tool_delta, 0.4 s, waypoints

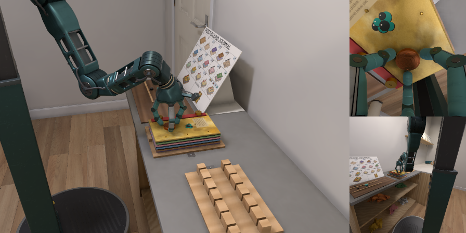R -19 556 937, -1 100 -1, -79 -2 -62, 47, tips 0 -32 152, 28 16 152, -28 16 152. Base. Camera 630, 0 49 87, 100 0 0

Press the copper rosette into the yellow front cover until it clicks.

R499500486501500500492t500505500i496498500m504498500 B500500500
